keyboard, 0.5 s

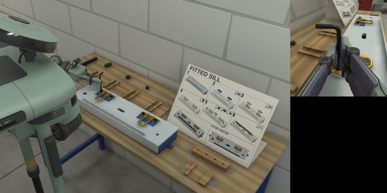R -228 855 1309, 91 21 -36, -37 0 -93, 6. Base. Camera 976, 0 59 81, 100 -1 0

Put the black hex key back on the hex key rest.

> d6 r27 s6 i5 j7 x5
